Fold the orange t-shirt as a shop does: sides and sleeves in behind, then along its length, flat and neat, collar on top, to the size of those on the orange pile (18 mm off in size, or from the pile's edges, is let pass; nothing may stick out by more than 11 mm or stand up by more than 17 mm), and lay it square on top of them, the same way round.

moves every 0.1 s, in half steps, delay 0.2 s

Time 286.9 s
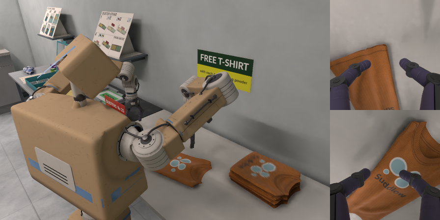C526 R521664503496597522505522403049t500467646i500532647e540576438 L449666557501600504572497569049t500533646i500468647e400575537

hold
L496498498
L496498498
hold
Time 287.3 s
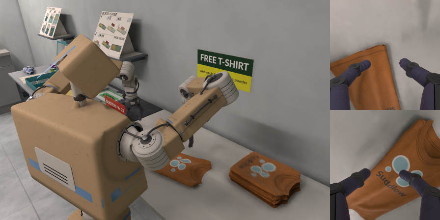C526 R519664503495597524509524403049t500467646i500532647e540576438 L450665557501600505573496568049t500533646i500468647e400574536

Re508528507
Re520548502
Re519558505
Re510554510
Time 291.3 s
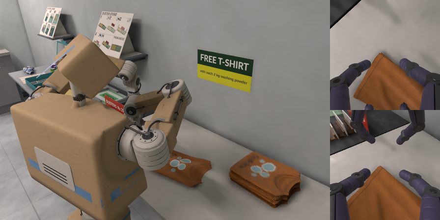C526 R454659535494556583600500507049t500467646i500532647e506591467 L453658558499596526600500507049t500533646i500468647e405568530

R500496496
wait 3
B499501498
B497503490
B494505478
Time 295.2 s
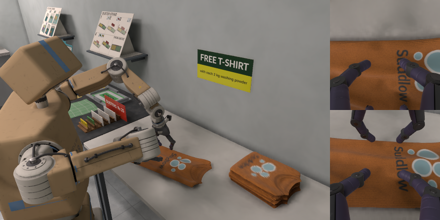C526 R478681496547556568583500444049t500467646i500532647e477608411 L491680515515596522583500444049t500533646i500468647e442583524

R499520498502500499500e499516498 L498522497
R497520499e496510505 L499518498e505526501
R496516498 L497514499e504530507
R497512499 L497512499
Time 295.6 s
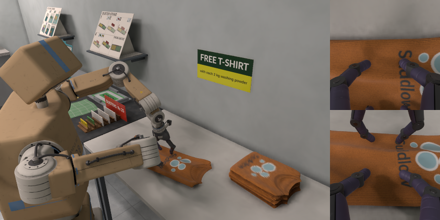C526 R478687495547556568583500444049t500467646i500532647e478614409 L491687515515596522583500444049t500533646i500468647e443588524

R499508498 L497510499
R499506498e501512495 L499506498
Re504514491 L499502498
R499502498
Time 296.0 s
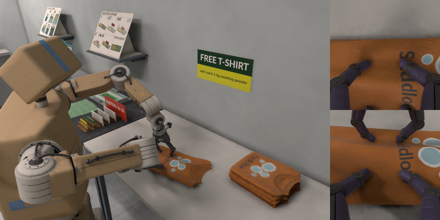C526 R478690496547555569583500444049t500467646i500533647e476615411 L491690515515596522583500444049t500533646i500468647e444592525

L497502499
hold
Rt500506500i500494500 Lt500494500i500506500
Rt500512500i500488500 Lt500488500i500512500
Lt500494500i500506500
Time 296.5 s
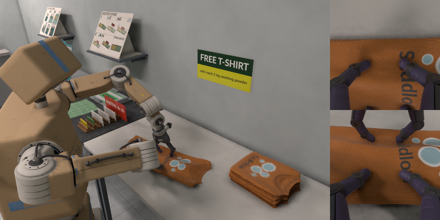C526 R478690496547555569583500444049t500467646i500533647e477617409 L491690515515596522583500444049t500533646i500467647e444592525

Rt500510498i500484496 Lt500489497i500517495
Rt500521492i500468487 Lt500478492i500532487
Rt500527488i500461480 Lt500471487i500541479
Rt500521491i500472486 Lt500477490i500532484
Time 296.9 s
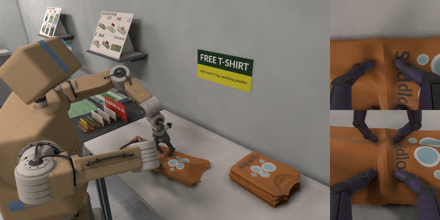C526 R478690496547555569583500444029t500477646i500523646e477617409 L491690515515596522583500444033t500525646i500476646e444592525

R496500498t500511497i500486495 Lt500485494i500520491
Rt500506499i500493499 Lt500491498i500512497
Rt500503500i500497500 L499498498t500495500i500506500
Rt500502501i500498501 Lt500497500i500503500
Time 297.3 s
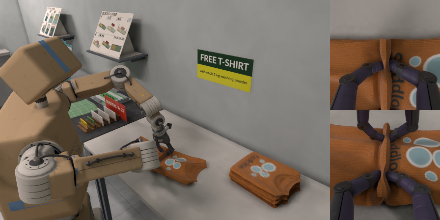C526 R478691496547555569583500444003t500488642i500507641e477617409 L491690515515596522583500444003t500512642i500493641e444592525

R499502498t500501501i500500501 Lt500498501i500501501
Rt500500501i500502502 Lt500499501i500500501
L497502499t500500501i500498502
Ri500501501
Rt500499501i500502501 Lt500501501i500499501
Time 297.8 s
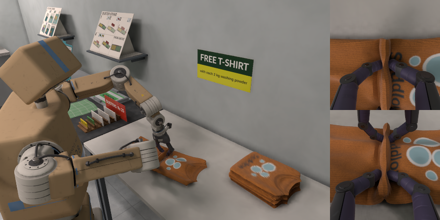C526 R478691495547555569583500444007t500487645i500510645e477617409 L491690515515596522583500444006t500512645i500490644e444592525

Li500499501
Ri500502501 Li500498501
Rt500498501 Lt500502501
Rt500499501i500501501 Lt500501501i500499501
Rt500506498i500490497 Lt500494498i500510497
Rt500516493i500477489 Lt500484493i500523489
Rt500525486i500465478 Lt500476487i500535478
Rt500525486i500466478 Lt500475486i500535477
Rt500525486
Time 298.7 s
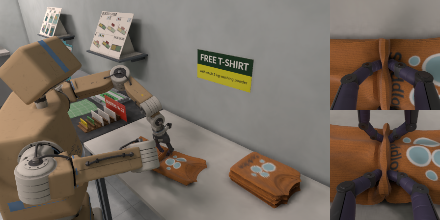C526 R478691495547555569583500444002t500489644i500508644e477617409 L491690515515596522583500444003t500511644i500491644e444592525

Ri500467478 Li500534478
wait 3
R499492498 L497492499
R499482498 L497482499
R499474498 L497474499
R497470499 L497470499
R496466498 L497466499
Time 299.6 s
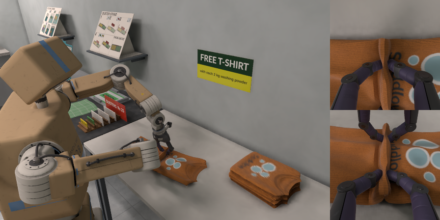C526 R478689496547556569583500444002t500489644i500508644e477616409 L491688515515596522583500444003t500511644i500491644e444591525

R498466497 L497466499
R499464498 L498464497
R500462500 L499462498
R499458498 L497460499
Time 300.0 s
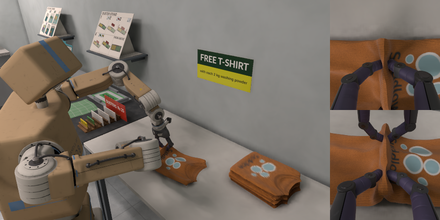C526 R478682495547556569583500444002t500489644i500508644e479614407 L491682515515596522583500444003t500511644i500491644e443587526

R497458499 L497458499
R497458499 L498458497
R499456498 L499456498
R499454498 L497456499
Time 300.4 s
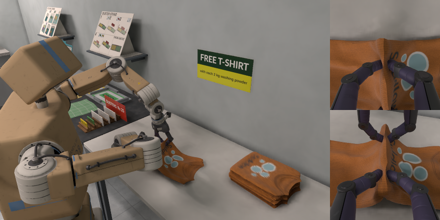C526 R478674495547555569583500444002t500489644i500508644e480612406 L491674515515596522583500444003t500511644i500491644e441582526

R499454498 L497454499
R497452499 L498452497
R499450498 L499450498
R499450498 L497450499
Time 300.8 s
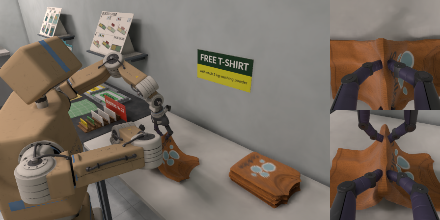C526 R478665495547555569583500444002t500489644i500508644e481609406 L491665515515596522583500444003t500511644i500491644e439577526

R497450499 L497450499
R496450498 L497450499e488468484
R496448498 L498448497e485462479
R497448499 L498448497e488468479
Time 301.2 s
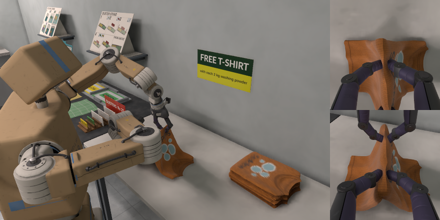C526 R478656496547555569583500444002t500489644i500508644e480604406 L491655515515596522583500444003t500511644i500491644e437571526

R497448499502500499500 L498450497
R499448498 L497450499
R498450497501502497500e492450498 L497450499
R496450498503502498500e490438499 L499450498502500499500e488474479
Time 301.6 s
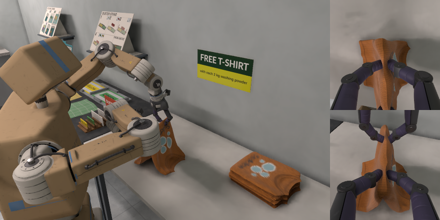C526 R478645495547555569583500444002t500489644i500508644e480598407 L491645515515596522583500444003t500511644i500491644e433564522

R496450498503500498500e492440493 L496452498e487472473
R499452498e492454491 L498452497e488478475
R499454498502500499500e491456492 L499452498
R499454498e490454490 L497454499
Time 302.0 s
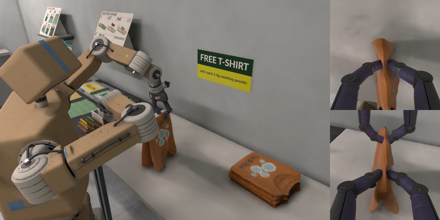C526 R478635495548553570583500444002t500489644i500508644e478586407 L491635515516596523583500444003t500511644i500491644e430558519

R498454497503500498500e491462489 L496456498502500499500
R496458498 L498458497
R496460498 L497460499e490484471
R499460498502500499500e491470489 L497462499
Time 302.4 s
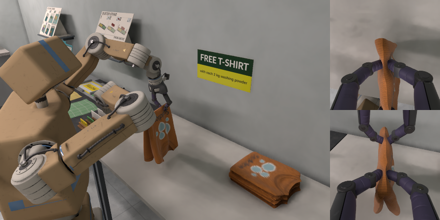C526 R478626495548551571583500444002t500489644i500508644e475577405 L491626515516596523583500444003t500511644i500491644e427554516

R499462498e489464488 L496464498502500499500
R498464497501500497500e490470490 L496466498
R498468497e495482491 L497468499
R499472498502500499500e498490492 L499470498
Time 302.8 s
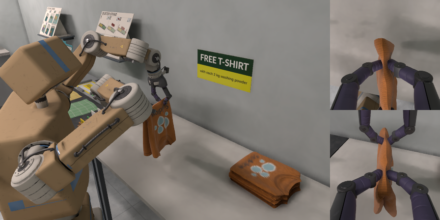C526 R478619496549550571583500444002t500489644i500508644e473570404 L491619515517596524583500444003t500511644i500491644e425550511

R497472499 L499472498
R497474499502500499500 L496476498
R497476499 L496478498
R496486498502500499500
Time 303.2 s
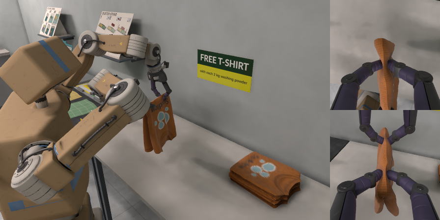C526 R478613495549550572583500444002t500489644i500508644e472567402 L491613515517596524583500444003t500511644i500491644e424549507

L497494499
hold
hold
hold
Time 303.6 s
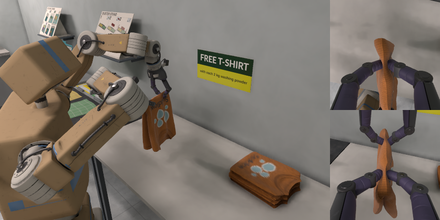C526 R478611495549549572583500444002t500489644i500508644e471565402 L491611515517596524583500444003t500511644i500491644e424549505

hold
hold
hold
hold
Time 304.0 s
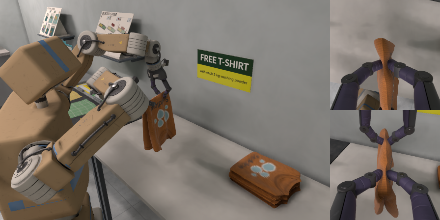C526 R478611495549549572583500444002t500489644i500508644e471565402 L491611515517596524583500444003t500511644i500491644e424549505

hold
hold
B502500497
B507499489
B515498477
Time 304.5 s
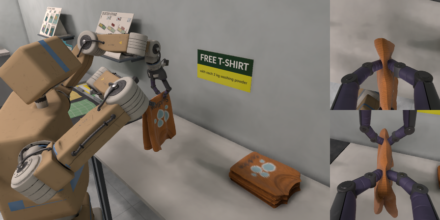C526 R478611495549549572583500444002t500489644i500508644e471565402 L491611515517596524583500444003t500511644i500491644e424549505

B524498465
B531497453
B536495445
B540494440
